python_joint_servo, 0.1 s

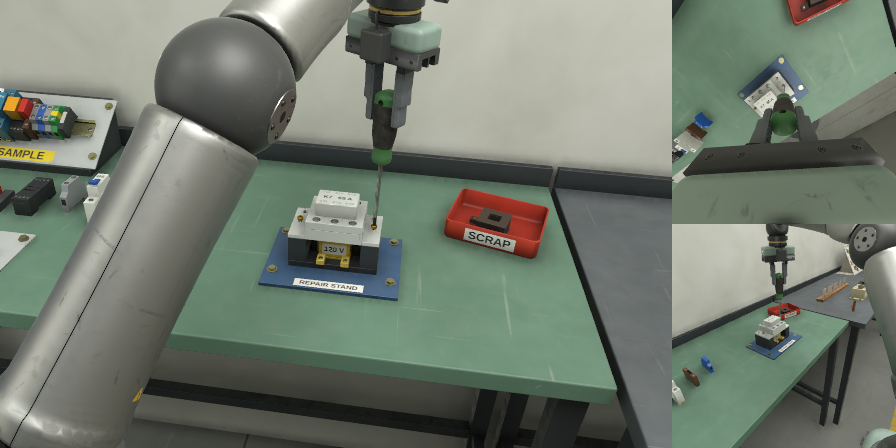R joints 38 34 28 52 -15 98 -163, 576 -238 243, 0 0 -100, -55 -84 0, 31. Torso joints 416. Camera -161 -262 535, 84 9 -54, 14 -99 4
arm.servo_j([0.659, 0.591, 0.492, 0.902, -0.267, 1.702, -2.837])
arm.gripper.move(0.031)
torso.move(0.416)

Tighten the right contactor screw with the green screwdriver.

arm.servo_j([0.664, 0.589, 0.495, 0.922, -0.265, 1.683, -2.849])
arm.gripper.move(0.022)
